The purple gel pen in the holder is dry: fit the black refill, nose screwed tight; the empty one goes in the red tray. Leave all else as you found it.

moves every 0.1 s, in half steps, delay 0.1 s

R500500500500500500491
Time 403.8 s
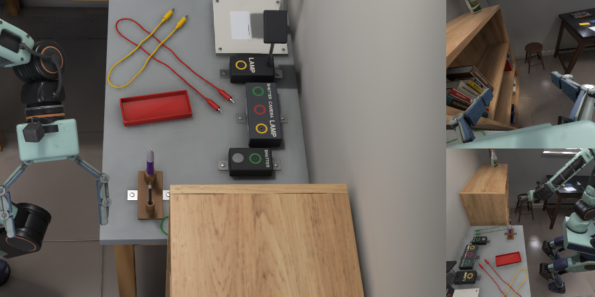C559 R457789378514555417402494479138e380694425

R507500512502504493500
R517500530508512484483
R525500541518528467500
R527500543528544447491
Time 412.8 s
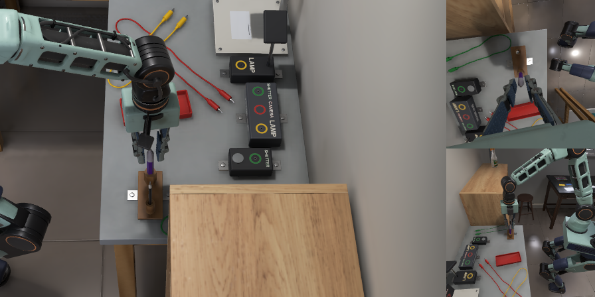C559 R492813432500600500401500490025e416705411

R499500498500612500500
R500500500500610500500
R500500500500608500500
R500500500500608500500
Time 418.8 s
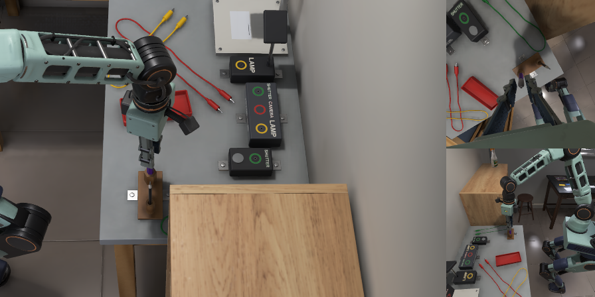C559 R492813432500600500470500404025e418708402

R499500498500570500500
R500500500500594500500
R498500501500606500500
R500500500498610501500
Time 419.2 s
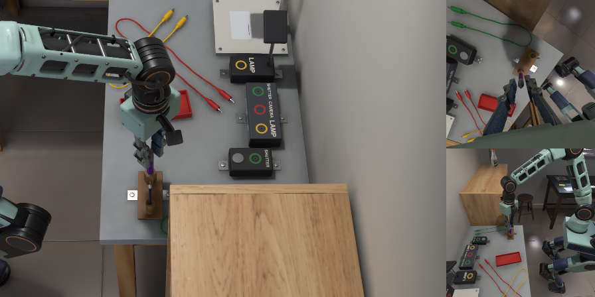C559 R492813432500600500419500442025e416706407

R500500500498610501500
R500500500500610500500
R500500500500610500500
R500500500498610501500
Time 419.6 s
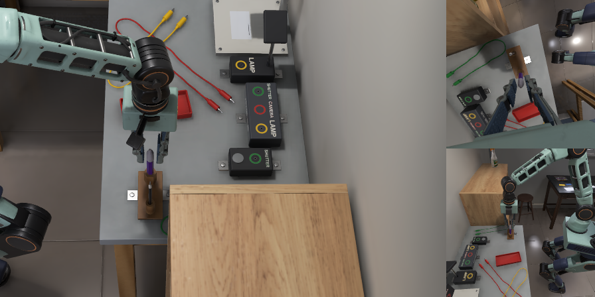C559 R492813432500600500401500510025e416705412

R500500500498610501500
R500500500500612500500
R500500500500612500500
R500500500500610500500
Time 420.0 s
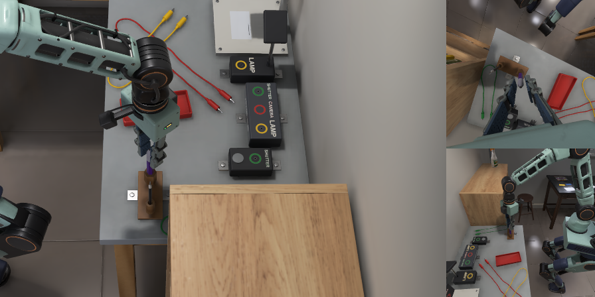C559 R492813432500600500441500581025e415704417

R500500500500610500500
R500500500498610501500
R500500500498608501500
R500500500500610500500
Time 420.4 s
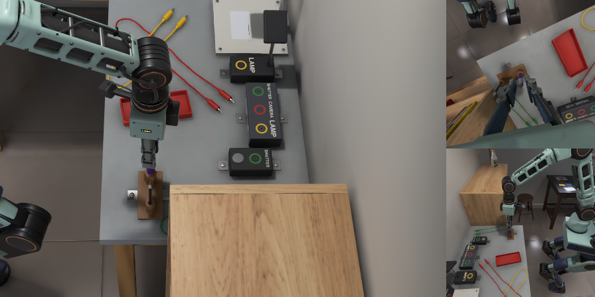C559 R492813432500600500521500598025e415704421

R499500498500610500500
R500500500500610500500
R500500500498610501500
R500500500498610501500
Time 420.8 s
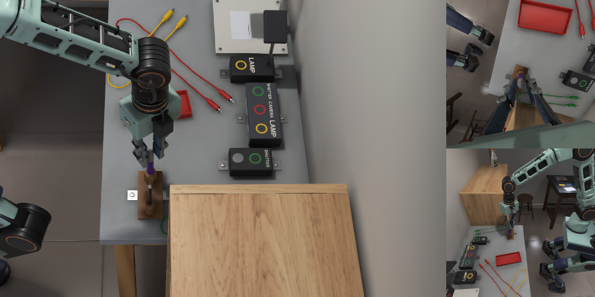C559 R492813432500600500586500551025e414703425

R500500500500608500500
R500500500500606500500
R500500500500602500500
R500500500499582498500
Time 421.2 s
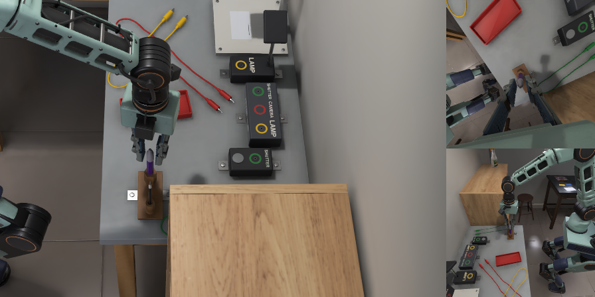C559 R492813432500600500593500464025e414704430

R499500498497558500500
R500500500500528500500
R501500502500508500500
hold
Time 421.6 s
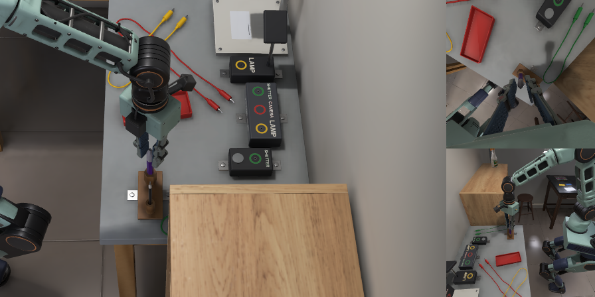C559 R492813432500600500580500440025e414704431

R500500500500500500476
hold
hold
hold
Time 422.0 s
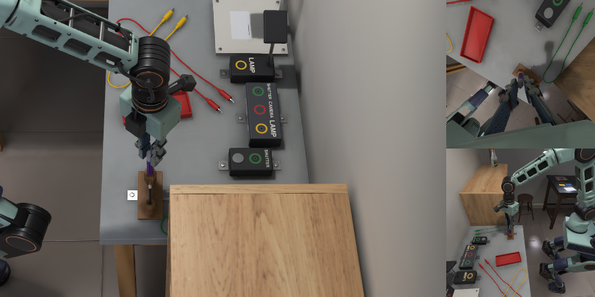C559 R492813432500600500580500440013e414704431

hold
hold
R500500500500494500500
R500500500500466500500
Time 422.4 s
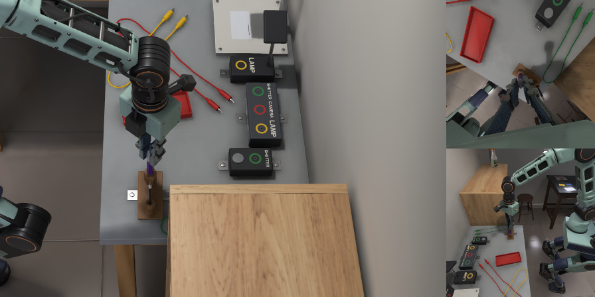C559 R492813432500600500580500440013e414704431

R500500500500432500500
R500500500500408500500
R500500500500396500500
R500500500500390500500
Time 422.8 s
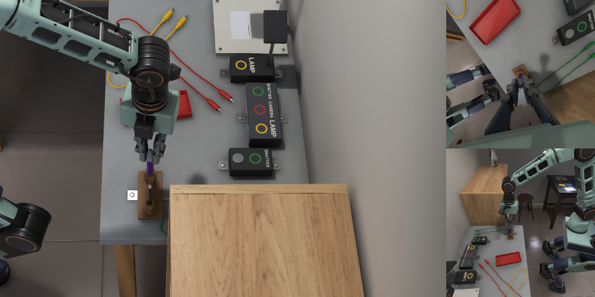C559 R492813432500600500600500501013e414703428

R502500499500390500500
R502500499500390500500
R500500500500392500500
R500500500500390500500
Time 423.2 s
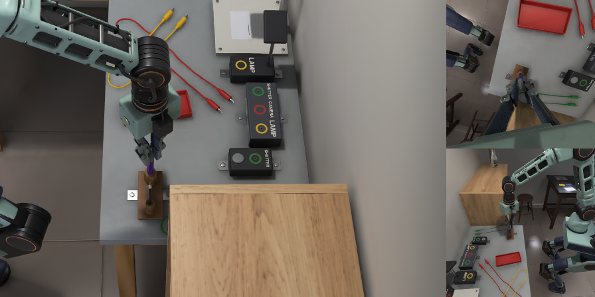C559 R492813432500600500575500567013e414703426

R500500500500388500500
R500500500500390500500e504502475
R500500500500390500500
R502500499500390500500
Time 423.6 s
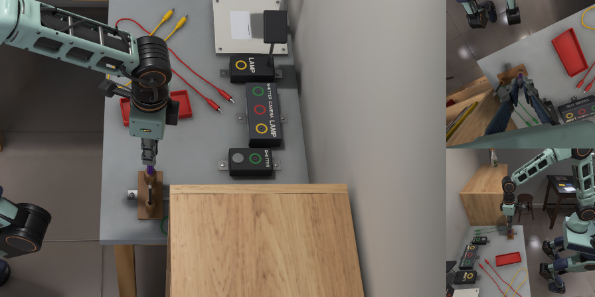C559 R492813432500600500501500600013e414704421

R500500500500390500500
R500500500500388500500
R500500500502390499500
R501500502502390499500
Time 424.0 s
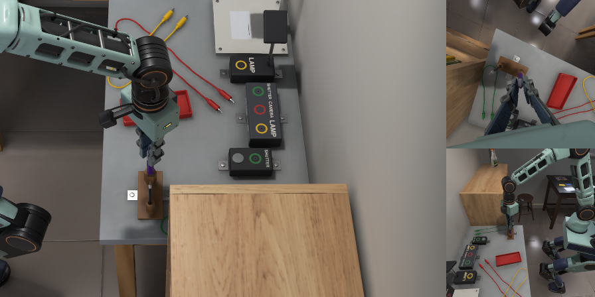C559 R492813432500600500420500560013e415704416

R501500502500390500500
R501500502500392500500
R500500500500388500500
R500500500502388499500
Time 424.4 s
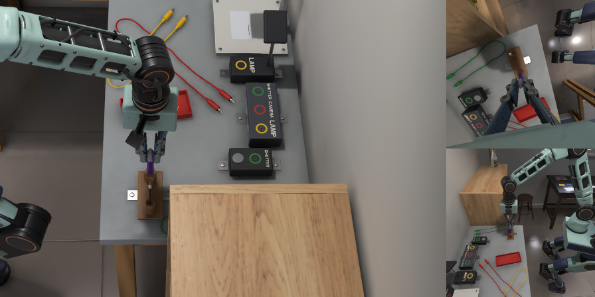C559 R492813432500600500400500491013e416705412

R500500500502390499500
R500500500500392500500
R501500502500398500500
R501500502502418499500
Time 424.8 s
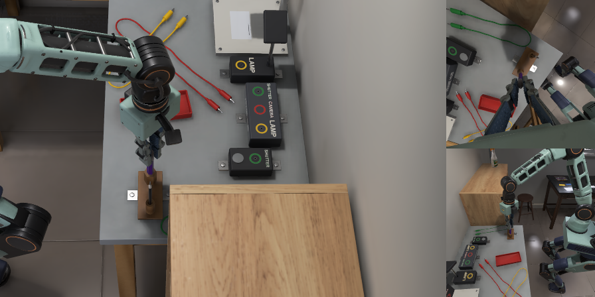C559 R492813432500600499446499416013e417707406

R500500500503442500511
R500500500500470500500
hold
hold
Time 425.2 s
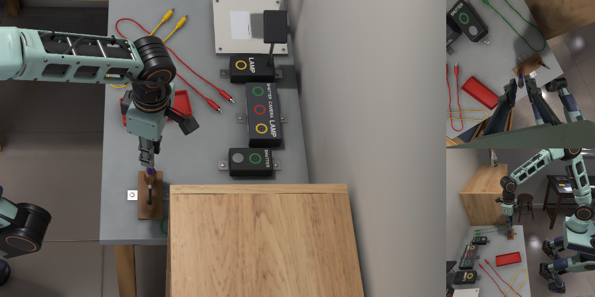C559 R492813432500600500471500404024e417708403

hold
hold
R500500500500536500500
R500500500500572500500
R500500503500592500500
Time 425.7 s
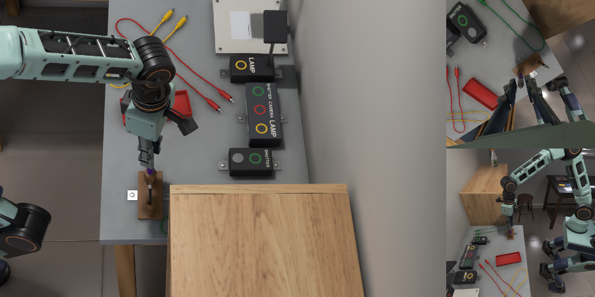C559 R492813431500600500461500408024e417708404

R500500500500604500500
R500500500500610500500
R500500500500610500500
R500500500500610500500
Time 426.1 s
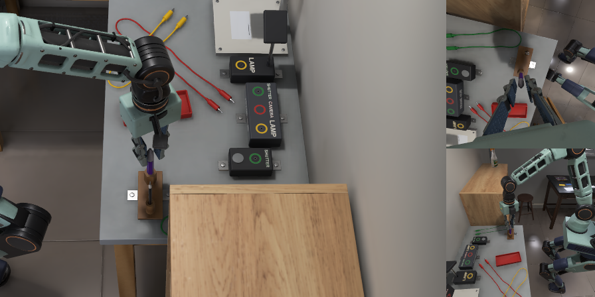C559 R492813432500600500408500460024e416706410

R500498500500612500500
R500500500500612500500
R500500500498608501500
R500500500500610503500
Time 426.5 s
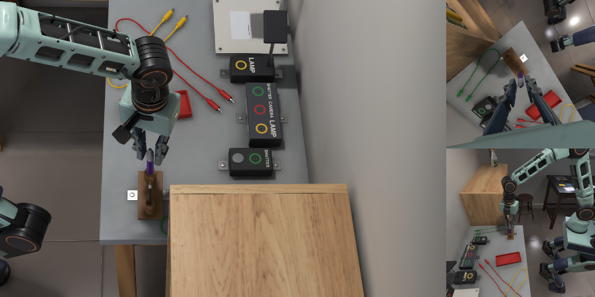C559 R492813432500600500413500550024e415704416

R500500500500612500500
R500500497500610500500
R500500500500608500500
R500500500500610500500
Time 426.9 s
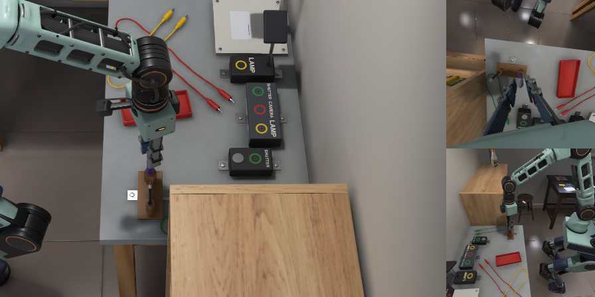C559 R492813432500600500479500598024e415704421

R498500501498610501500
R500500500498612501500
R500502500500610500500
R500500500500610500500
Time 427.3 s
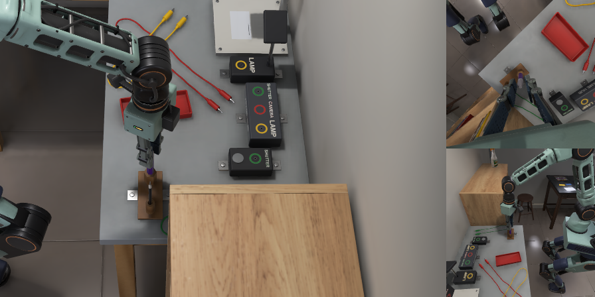C559 R492813432500600500549500587024e414704424

R500498500500610500500
R500500500500610500500
R500500500500610500500
R500500500498608501500
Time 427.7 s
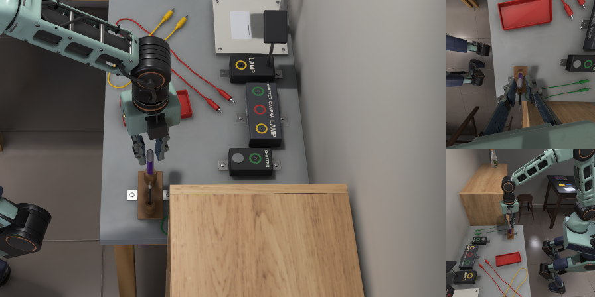C559 R492813432500600500598500522024e414703427

R500500500498600501500e500500510
R500500500500582500500
R499500498499556498500
R500500500500530500500
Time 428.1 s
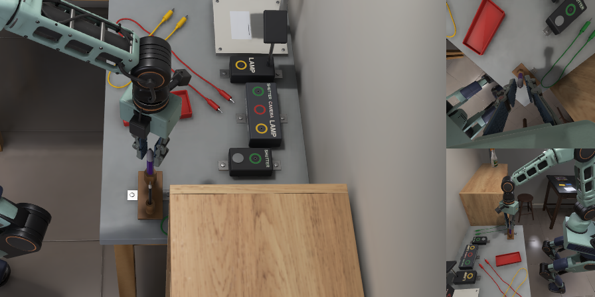C559 R492813432500600500587500451024e414703430

R500500500
hold
R500500500500498500476
hold
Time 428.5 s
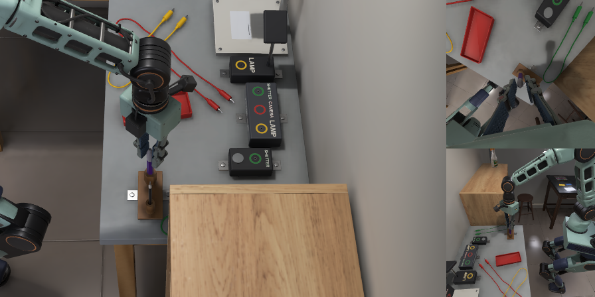C559 R492813432500600500580500439024e414703431

hold
hold
hold
hold
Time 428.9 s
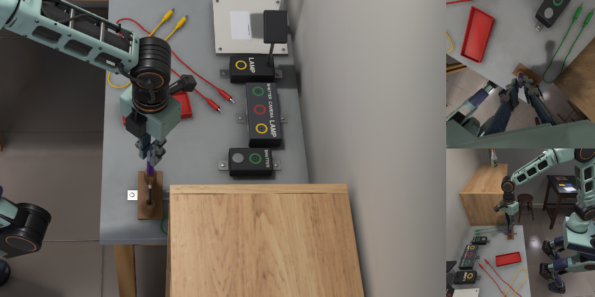C559 R492813432500600500580500440014e414703430

R500500500500494500500
R500500500500466500500
R500500500500434500500
R500500500500408500500
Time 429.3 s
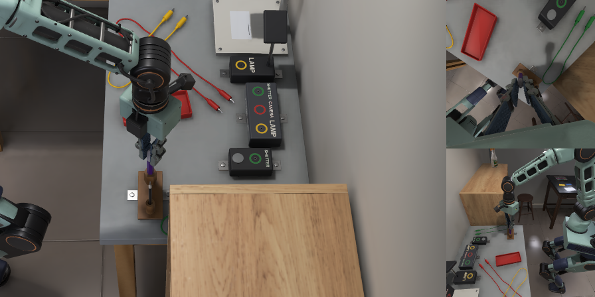C559 R492813432500600500589500455014e414703429

R500500500500396500500
R500500500500390500500
R500500500500390500500
R500500500500388500500
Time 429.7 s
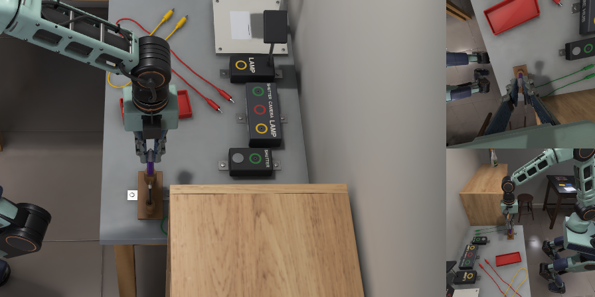C559 R492813432500600500598500520014e414703427

R500500500500390500500
R500500500500390500500
R500500500500392500500
R500500500500392500500
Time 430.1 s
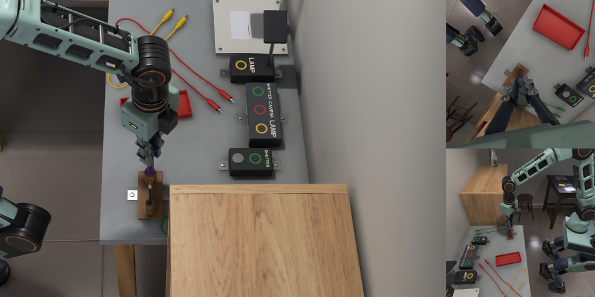C559 R492813432500600500550500587014e414703423

R500500500500390500500
R500500500500390500500
R500500500500390500500
R500500500500390500500
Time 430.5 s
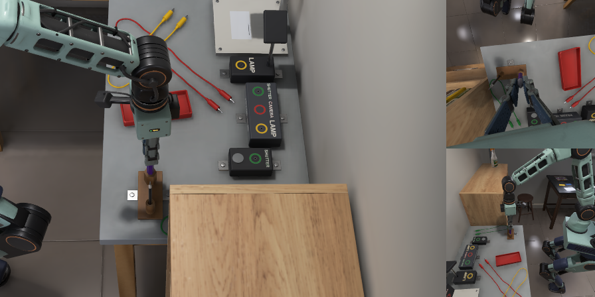C559 R492813432500600500460500592014e415704418

R500500500500390500500
R500500500500390500500
R500500500500390500500
R500500500500390500500
